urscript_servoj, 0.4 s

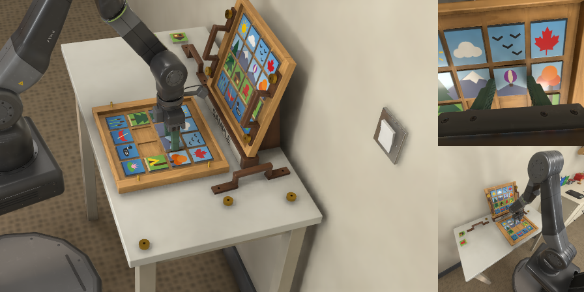R joints 9 41 103 -5 33 7, 473 -139 853, 4 -5 -100, -20 -98 4, 53. Torso joints 455. Base. Camera -175 -1270 2019, 43 60 -67, 85 -52 8
servoj([0.1519, 0.7172, 1.8015, -0.0813, 0.5788, 0.1157])
rq_move(132)
set_torso([0.455])
set_base([0.000, 0.000, 0.0000])

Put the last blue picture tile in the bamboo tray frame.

servoj([0.1730, 0.7321, 1.7601, -0.0092, 0.6383, 0.0344])
rq_move(99)
set_base([0.000, 0.000, 0.0002])
